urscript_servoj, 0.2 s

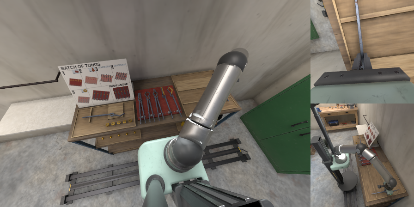R joints 41 57 -16 66 15 59 -54, 471 -502 38, 0 0 -100, 6 100 0, 9. Torso joints 508. Base. Camera 0 137 685, 52 -10 -85, -19 -98 0
servoj([0.7122, 0.9958, -0.2809, 1.1491, 0.2696, 1.0329, -0.9479])
rq_move(234)
set_torso([0.508])
set_base([0.000, 0.000, 0.0000])

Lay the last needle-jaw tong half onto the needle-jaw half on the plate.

servoj([0.7113, 0.9844, -0.2823, 1.1500, 0.2670, 1.0429, -0.9466])
rq_move(255)
